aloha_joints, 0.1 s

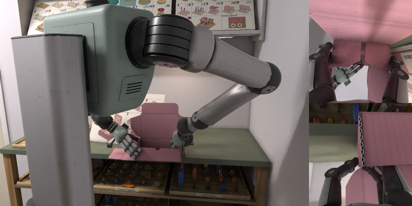R joints 73 27 -125 105 6 -40 1, 529 30 53, 59 49 -65, -64 77 0, 16, tips 0 -11 140, 23 12 147, 0 23 147, -23 7 145. L joints 53 73 -111 117 5 -3 -39, 408 197 42, 44 -63 -64, 82 58 0, 126, tips 0 80 142, 23 -72 148, 0 -74 146, -23 -75 146. Torso joints 860. Base. Camera -431 -592 508, 76 62 -21, 63 -78 -2
[0.929, 1.282, -1.945, 2.036, 0.091, -0.058, -0.681, 1.00, 0.000, 0.080, 0.142, 0.023, -0.072, 0.148, 0.000, -0.074, 0.146, -0.023, -0.075, 0.146, 1.283, 0.478, -2.189, 1.826, 0.102, -0.707, 0.022, 0.13, 0.000, -0.011, 0.140, 0.023, 0.012, 0.147, 0.000, 0.023, 0.147, -0.023, 0.007, 0.145, 0.860, 0.000, 0.000, 0.000]

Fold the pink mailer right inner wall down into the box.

[0.933, 1.282, -1.944, 2.037, 0.083, -0.056, -0.681, 0.96, 0.000, 0.075, 0.144, 0.023, -0.072, 0.148, 0.000, -0.074, 0.146, -0.023, -0.076, 0.146, 1.278, 0.470, -2.173, 1.816, 0.038, -0.706, 0.059, 0.01, 0.000, 0.009, 0.130, 0.023, 0.000, 0.142, 0.000, 0.024, 0.147, -0.023, -0.013, 0.137, 0.859, 0.000, 0.000, 0.000]
